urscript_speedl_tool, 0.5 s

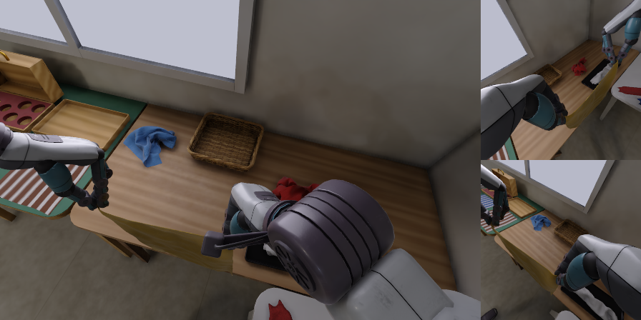R 13 439 134, -25 95 -21, -4 21 98, 0, tips 19 51 153, 29 64 155, 6 59 154. L -253 437 202, 12 95 -30, -61 -17 -77, 0, tips 19 -52 153, 31 -64 155, 5 -61 153. Base. Camera 777, 6 81 58, 100 -7 0

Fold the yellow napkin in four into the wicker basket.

speedl(in_tool([0.009, -0.081, 0.076, 0.46, 0.14, 0.10]), a=5) # right
rq_move(255) # right
set_thumb([0.000, 0.000, 0.000]) # right
set_index([0.000, 0.000, 0.000]) # right
set_middle([0.000, 0.000, 0.000]) # right
speedl(in_tool([0.019, 0.080, 0.076, -0.44, 0.19, -0.08]), a=5) # left
rq_move(255) # left
set_thumb([0.000, 0.000, 0.000]) # left
set_index([0.000, 0.000, 0.000]) # left
set_middle([0.000, 0.000, 0.000]) # left
set_base([0.000, 0.000, 0.000])
